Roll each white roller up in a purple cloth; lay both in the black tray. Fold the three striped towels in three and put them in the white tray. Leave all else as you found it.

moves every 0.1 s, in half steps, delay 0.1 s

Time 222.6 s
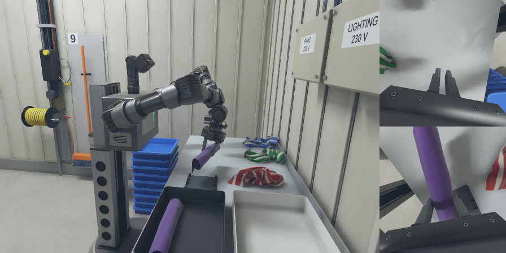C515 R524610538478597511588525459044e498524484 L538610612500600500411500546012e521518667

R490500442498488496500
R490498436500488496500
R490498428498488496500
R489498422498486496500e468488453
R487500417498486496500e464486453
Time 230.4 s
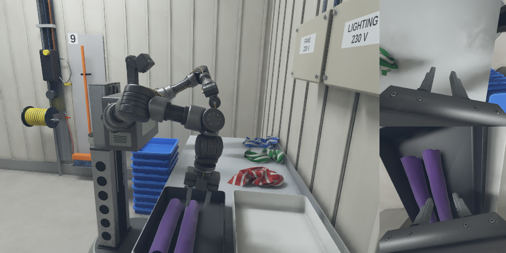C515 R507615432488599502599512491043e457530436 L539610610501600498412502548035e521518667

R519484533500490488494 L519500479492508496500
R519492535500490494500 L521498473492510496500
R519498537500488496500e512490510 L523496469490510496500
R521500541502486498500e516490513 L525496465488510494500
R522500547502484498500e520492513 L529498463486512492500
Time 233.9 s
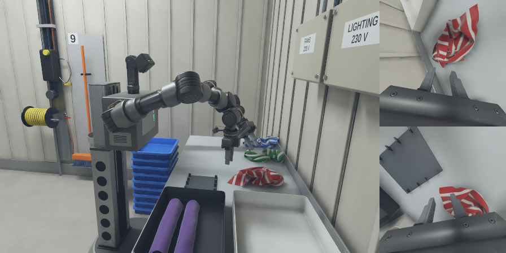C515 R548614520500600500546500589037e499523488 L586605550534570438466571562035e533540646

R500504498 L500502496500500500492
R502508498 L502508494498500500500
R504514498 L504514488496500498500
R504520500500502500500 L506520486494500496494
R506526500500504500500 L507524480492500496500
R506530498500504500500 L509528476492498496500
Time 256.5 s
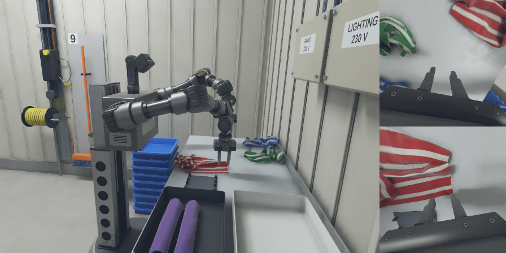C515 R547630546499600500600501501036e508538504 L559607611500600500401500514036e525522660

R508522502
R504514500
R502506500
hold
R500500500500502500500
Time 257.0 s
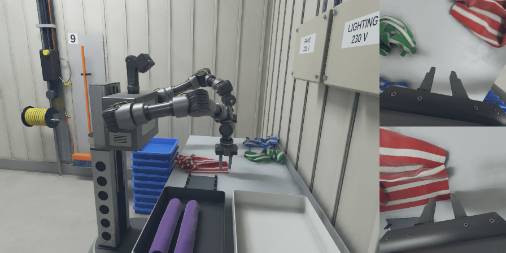C515 R548634546500600500600500501036e509541505 L559607611500600500401500514036e525522660

hold
hold
R500504500
R500508498
R500512498
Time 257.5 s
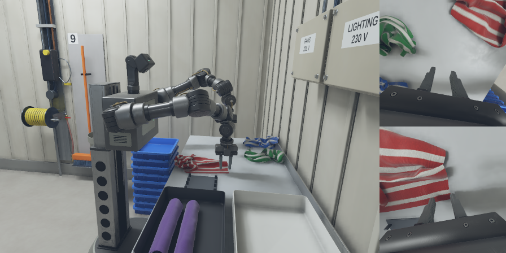C515 R548635546500600500600500500036e509541505 L559607611500600500401500514036e525522660

R500514498e500502500
R498516500
R500514502
R500514500
R500512500
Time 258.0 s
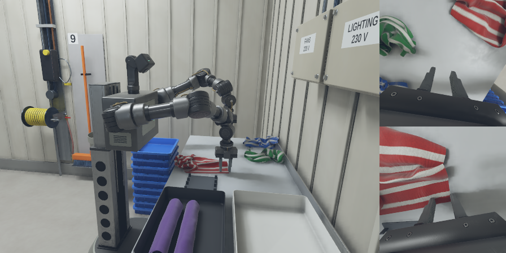C515 R548638546500600500600500500036e510543506 L559607611500600500401500514036e525522660

hold
hold
hold
R500504500500500500497
hold
hold
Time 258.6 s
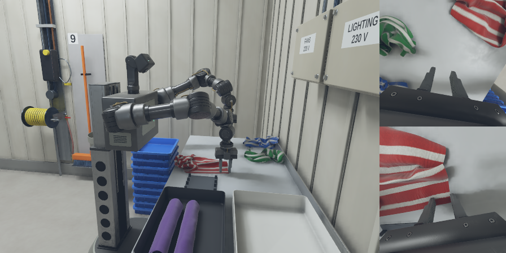C515 R548639546500600500600500500034e510543506 L559607611500600500401500514036e525522660

R500506500500500500497
hold
R500504500500500500497
hold
R500506500502500500497
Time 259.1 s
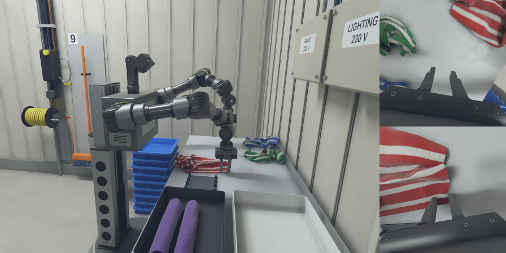C515 R548639546500600500600500500029e510543506 L559607611500600500401500514036e525522660

hold
R500504498500500500497 L500500500
hold
R500506500500500500497
hold
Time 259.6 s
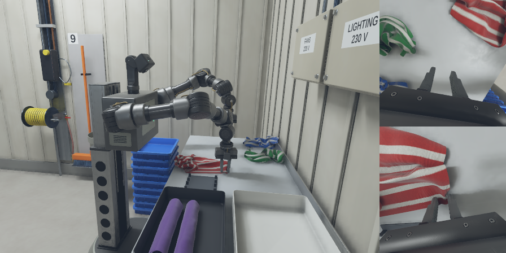C515 R548639546500600500600500500021e510543505 L558607611500600500401500514036e525522660

R500504498500500500497 L500500498
hold
R500506498500500500497
hold
R500506498500500500497
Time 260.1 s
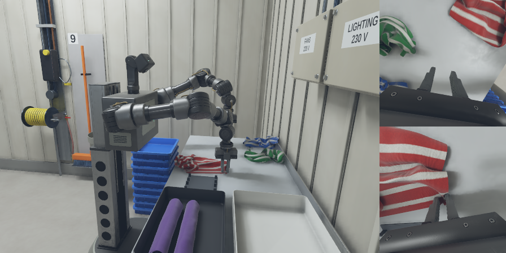C515 R548639546500600500600500500016e510543505 L558607611500600500401500514036e525522660

hold
R500506498500500500497
hold
R500506500500500500497
hold
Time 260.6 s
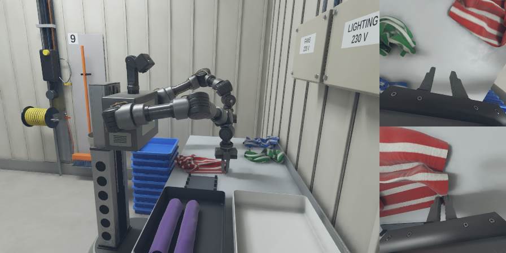C515 R548639546500600500600500500007e510543505 L558607611500600500401500514036e525522660

R502506500500500500497
hold
hold
L502500500
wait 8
R502498498
R504488494
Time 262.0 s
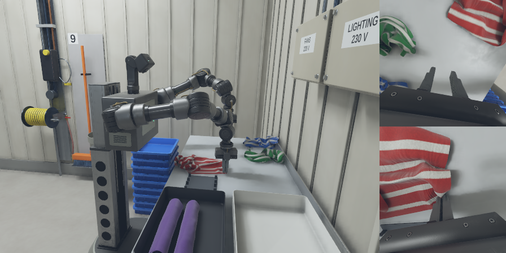C515 R548639546500600500600500500003e510543505 L559607611500600500401500514036e525522660

R506472490
R506460486
R507452482
R511452480
R511456480
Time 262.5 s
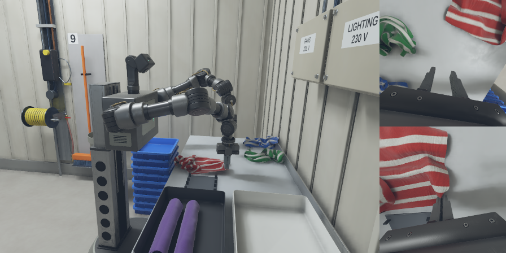C515 R550629542500600500600500500003e508537503 L559607611500600500401500514036e525522660

R511464480
R511470476500498500500
R511476472
R509480466500498498500
R511482460
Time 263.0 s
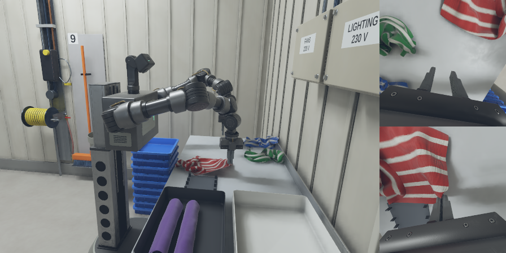C515 R553622536500600501600500502003e506532499 L559607611500600500401500514036e525522660

R512482452498498496500
R512482448498498496500e487480474
R512482446498496496500
R512484442498496496500
R512484440498496496500
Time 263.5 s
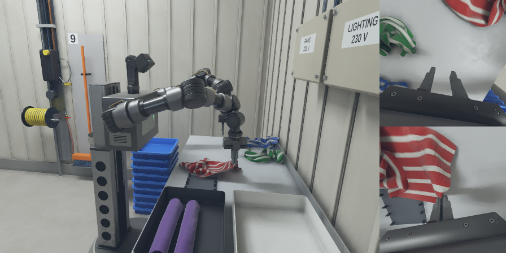C515 R556617523504600499600497504003e503529492 L559607611500600500401500514036e525522660

R512484436500498494500
R512486436500496494500
R512486438498496494500
R512486440498496494500
R512488440498496494500
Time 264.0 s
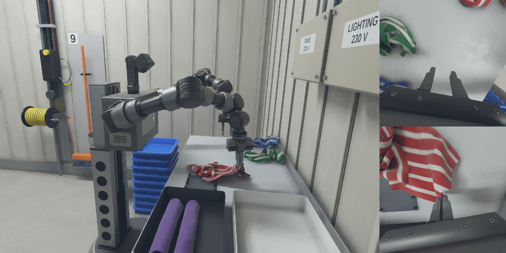C515 R560614507508600499599492507003e499527483 L559607611500600500401500514036e525522660

R510490442
R510490446498498496500e489504474
R508492452498498496500e491506476
R508494456498498496500
R505494464498498496500
